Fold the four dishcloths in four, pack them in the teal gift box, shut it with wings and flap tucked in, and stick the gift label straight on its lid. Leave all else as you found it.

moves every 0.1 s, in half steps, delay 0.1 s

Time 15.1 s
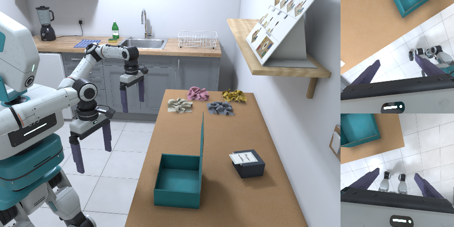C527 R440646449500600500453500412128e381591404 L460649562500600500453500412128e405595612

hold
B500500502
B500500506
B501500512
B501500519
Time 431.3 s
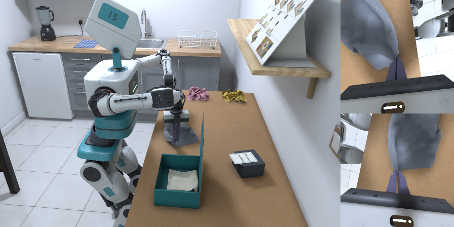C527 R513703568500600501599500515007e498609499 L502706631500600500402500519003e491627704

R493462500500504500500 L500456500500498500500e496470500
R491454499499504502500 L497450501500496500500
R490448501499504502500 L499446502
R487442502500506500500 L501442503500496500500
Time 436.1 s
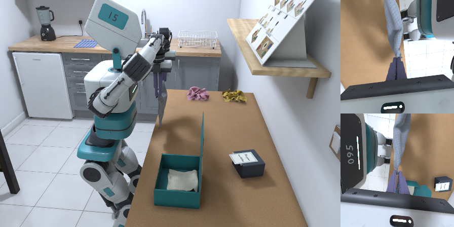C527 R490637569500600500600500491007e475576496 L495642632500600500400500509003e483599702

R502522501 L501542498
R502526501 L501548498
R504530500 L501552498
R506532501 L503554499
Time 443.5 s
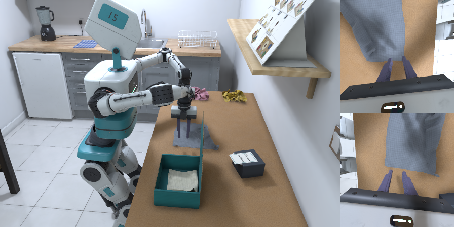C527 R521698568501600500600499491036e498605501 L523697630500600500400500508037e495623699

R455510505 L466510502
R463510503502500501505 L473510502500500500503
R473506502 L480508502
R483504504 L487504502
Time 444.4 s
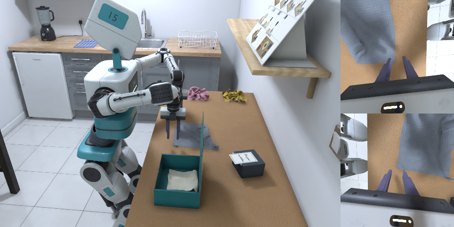C527 R509700570500600501600500491041e497604501 L514700631500600500400500508040e493624702

R504512505 L510510504500506500500e501496498
R508524510 L519522507500510500500
R510532511 L524532510500512500500
R512534512 L526536511500512500500
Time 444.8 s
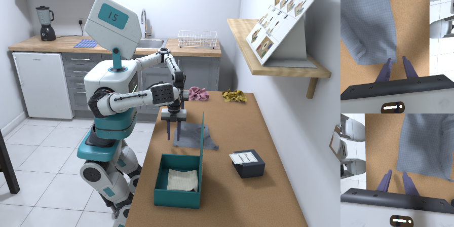C527 R510704571500600501600500491041e498606502 L517703632500600500401500513040e493624702

R510532511 L523532509500512500500
R506528509 L516528505500508500500
R502524504e505504515 L508524502
R500518500e503502511 L502520501
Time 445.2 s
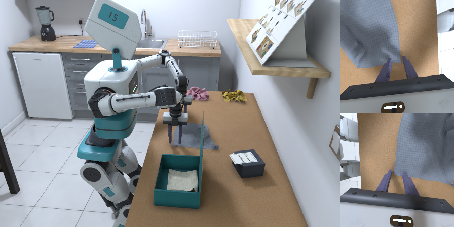C527 R512710573500600501600500491041e501610505 L521710633500600500402500520040e494627702

R500514500e502508504 L500514500
R500514500 L500512500
R500510500 L500510500
R500506500 L500508500
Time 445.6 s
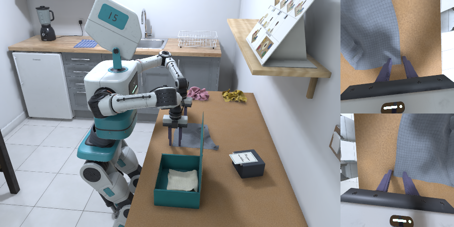C527 R512714573500600501600500491040e501611507 L521714633500600500402500520040e494629701

R500506500
hold
hold
R500506500499500502497 L500504500502500501497
hold
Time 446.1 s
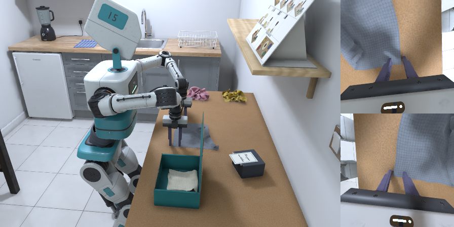C527 R512714573501600501600499491040e502612507 L521714633500600500402500520039e494629701

R500506500500500500493 L500504500499502502494
hold
hold
hold
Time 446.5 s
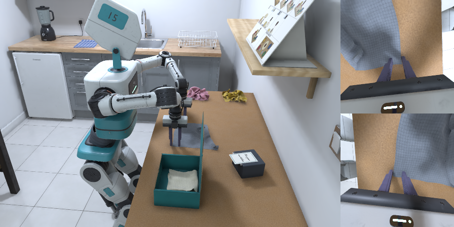C527 R512714573501600500600499491033e502611507 L521714633500600500402500521033e494629701

R497504501501500503497 L499504502502500501497
L499504502502500501497
L497504501499500502497
hold
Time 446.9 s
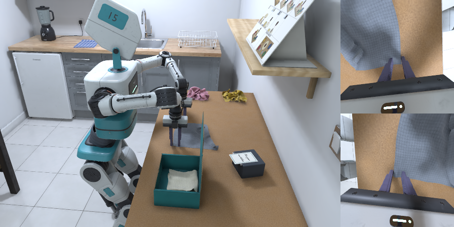C527 R512714573501600500600499491031e502611507 L521714633501600501402500521031e494629701

hold
hold
R497506501501500503496 L497504501502500501497
L497504501502500501509
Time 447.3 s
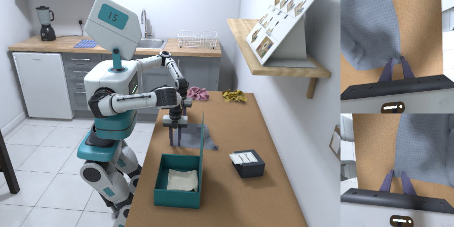C527 R512714573501600500600499491031e502612507 L521714633501600500402501521028e494629701

hold
hold
hold
hold
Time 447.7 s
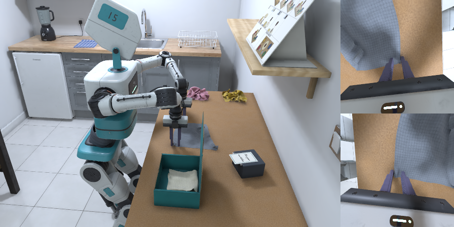C527 R512714573501600500600499491027e502612507 L521714633501600501402501521027e494629701

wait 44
R496506500499498502497 L499504502499500502496
hold
R496504500501500503500
hold
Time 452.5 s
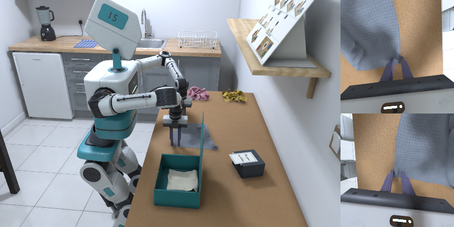C527 R512714573501600500600499492027e502612507 L521714633501600500402501521023e494629701

hold
R497506501499500502497
hold
hold
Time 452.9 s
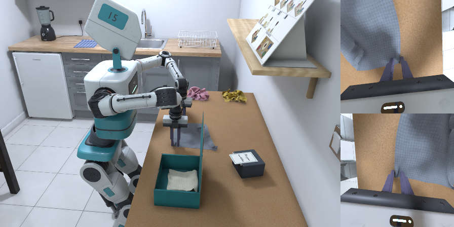C527 R512714573501600500600499491022e502612507 L521714633501600500402501521023e494629701

R497506501502500501497 L497504501501498503497
hold
hold
hold
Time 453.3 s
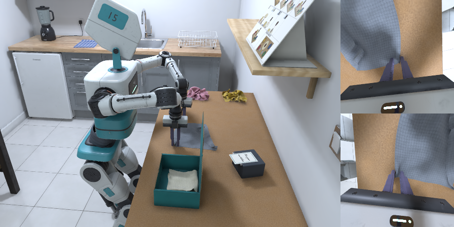C527 R512714573501600501600499491019e502612507 L521714633500600500402500520023e494629701

hold
L497504501500500500497
hold
hold
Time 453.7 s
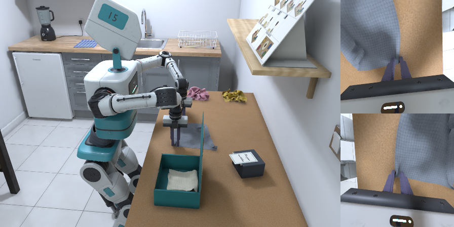C527 R512714573501600500600499491019e502612507 L521714633501600500402501520018e494629701

L497504501501500503500
R496506500501500503497 L499504502501500503497
R496506500501500503508 L497504501501500503509
hold
hold
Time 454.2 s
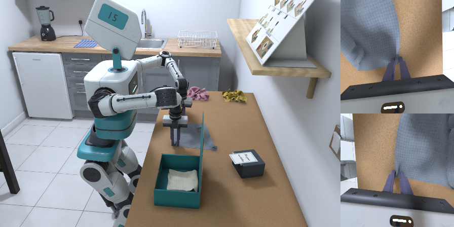C527 R512714573501600501600499491019e502612507 L521714633500600500402500520015e494629701

R496506500499500502490
R496506500499500502491 L499504502
R496506500501500503491
R496506500501500503505
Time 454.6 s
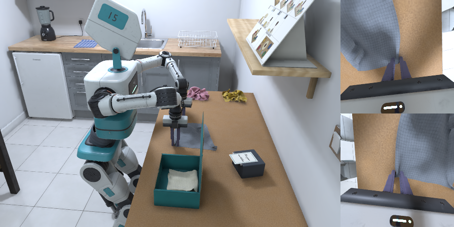C527 R512714573501600500600499491012e502612507 L521714633500600500402500520017e494629701

hold
L499504502500500500497
L499504502500500500491
L499504502499500502491
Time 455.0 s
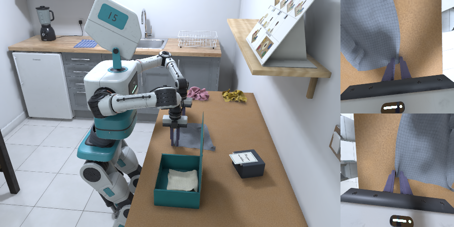C527 R512714573501600501600500491017e502612507 L521714633501600500402500520017e494629701

L499504502501500503491
L499504502502500501505
L497504501502500501510
hold
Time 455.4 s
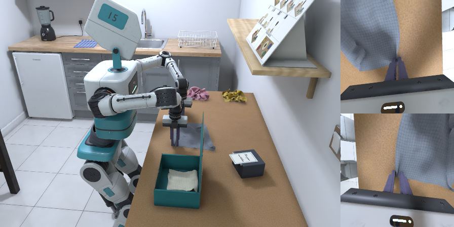C527 R512714573500600501600500491017e502612507 L521714633501600500402500520007e494629701

hold
hold
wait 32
R501506498500500500497 L500504500499500502496
hold
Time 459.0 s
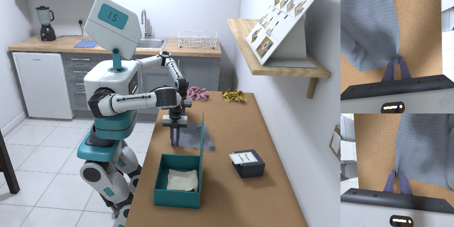C527 R512714573500600501600500491017e502612507 L521714633500600501402500521017e494629701

hold
hold
hold
L499504502
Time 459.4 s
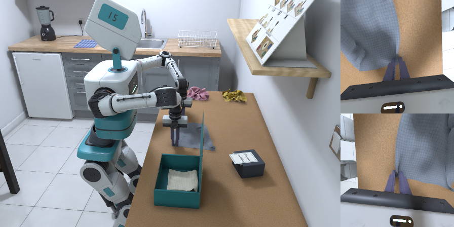C527 R512714573501600501600499491014e502612507 L521714633500600500402500521013e494629701

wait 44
R498506499499500502497 L499504502500500500497
hold
R498506499499500502497
R500506500501500503506
hold
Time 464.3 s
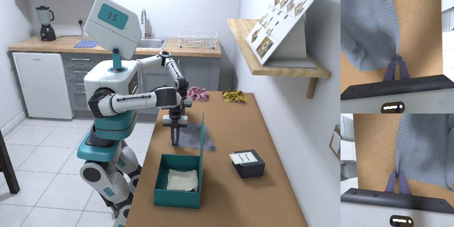C527 R512714573501600500600499491011e502612507 L521714633501600500402501521011e494629701

hold
R498506499500500500500
hold
R496506500499500502497 L497504501502500501497
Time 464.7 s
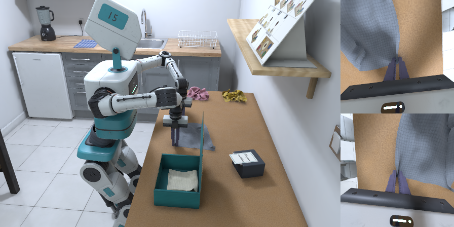C527 R512714573501600501600499491010e502612507 L521714633501600500402501521011e494629701

hold
hold
hold
hold
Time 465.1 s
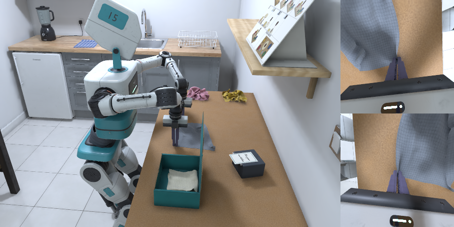C527 R512714573501600500600499491006e502612507 L521714633501600501402501521006e494629701

hold
R498504499 L499504502499500502495
hold
hold
hold
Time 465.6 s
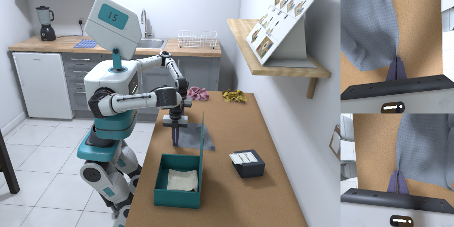C527 R512714573501600500600499491005e502612507 L521714633501600500402501521003e494629701

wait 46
L499502502
hold
hold
hold
R498494499500508500500 L500494500502494501500
R499484497500514500500 L501482498502488501500
R504472498500510500495 L503470495500490500500
R505464496 L503464495
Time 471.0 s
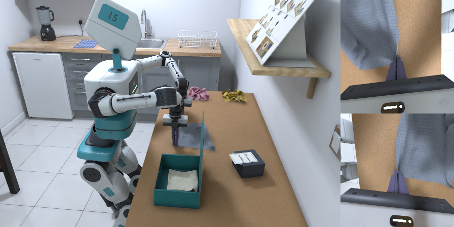C527 R512712573501600500599499486004e501611506 L521712633500600501401500516003e494629701

R505460496 L502460497e500476496
R502458497e491478492 L499458497
R498454499e490470494 L497454498
R496450500500498500500e488470493 L495450497500498500500
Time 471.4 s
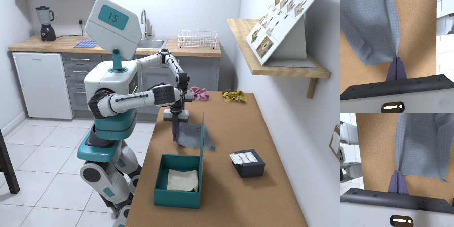C527 R513704572501600500599499485003e499607504 L522703632500600500401500515003e494624701

R493446500e486474492 L489448498
R490442501499498502500e485470491 L487442499
R486438501 L483438501499498502500
R484436500 L480436502
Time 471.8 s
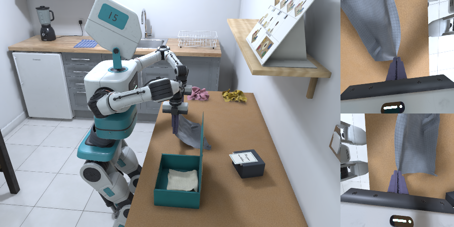C527 R512692572501600500599500486003e496600502 L520692632500600500401500514003e492619702

R481434500500498500500 L478434501502498501500
R478434501 L477434500502498501500
R478438501e480468495 L477438500
R480442502499498502500e480470497 L476442501500498500500
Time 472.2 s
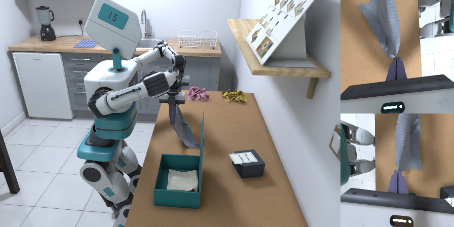C527 R507677572501600500599499487003e492594500 L515677632500600500401500513003e490614703

R480446502e483476497 L476446501
R481450500e484480495 L477450500
R479454499502498501500e483480494 L477454500501498503500
R479458499 L475458499
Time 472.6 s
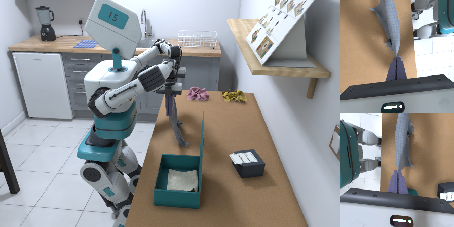C527 R503665572500600500599500488003e488588499 L510665632501600500401501512003e488609703

R477460500500498500500 L472458499500498500500
R473458498 L471460498500498500500
R472460497 L469460500
R473462498499498502500 L471462498
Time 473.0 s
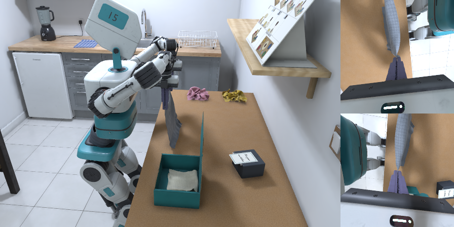C527 R498655572500600501599500490003e484584498 L504655632500600500401500510003e486605703

R473466498 L471464498500498500500
R476468497500498500500e482482496 L472468499
R478472498 L475472499
R480476497 L478478498501498503500
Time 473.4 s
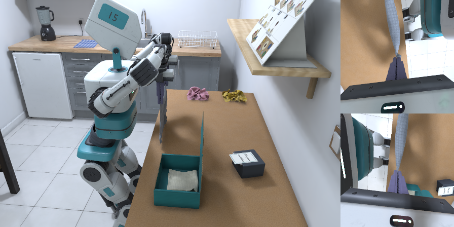C527 R492648571500600500600500491003e481581497 L497647632501600500400501509003e484601703

R485482498 L484484500
R488488500 L488488500
hold
hold
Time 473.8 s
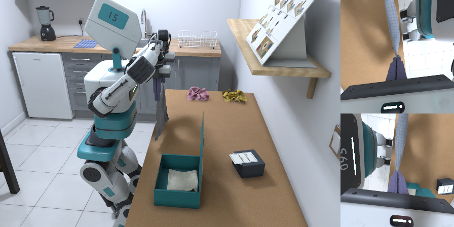C527 R488643571500600500600500491003e479579496 L493643632499600501400499508003e483599702

hold
hold
hold
hold
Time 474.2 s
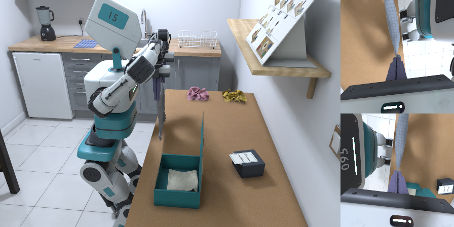C527 R488643571500600500600500491003e479579496 L493643632499600501400499509003e483599702

hold
hold
hold
hold
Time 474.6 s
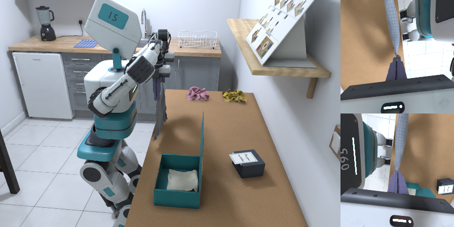C527 R488643571500600500600500491003e479579496 L493643632499600501400499509003e483599702

hold
hold
hold
hold
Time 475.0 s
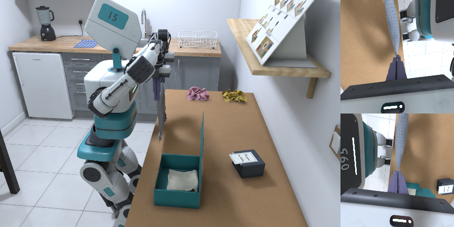C527 R488643571500600500600500491003e479579496 L493643632499600501400499509003e483599702

hold
hold
hold
hold
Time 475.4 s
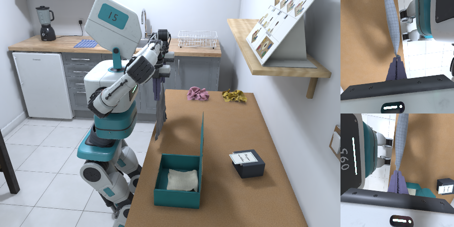C527 R488643571500600500600500491003e479579496 L493643632499600501400499509003e483599702

hold
hold
hold
hold
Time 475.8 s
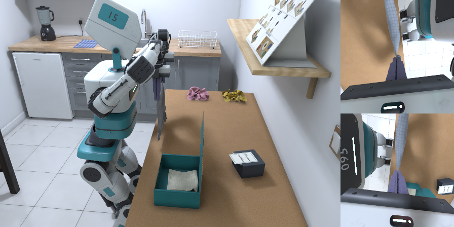C527 R488643571500600500600500491003e479579496 L493643632499600501400499509003e483599702

R501508498 L503508499
R504516498 L506516499
R507526500 L507524500
R512530500 L510530499
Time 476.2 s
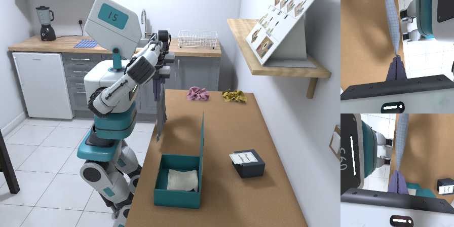C527 R489645571500600500600500491003e479579496 L494645631499600501400499508003e484600702

R514532499 L513534498e500508504
R517532499 L515532498e501510506
R519530500 L520530498e505514503
R524528499 L526528500
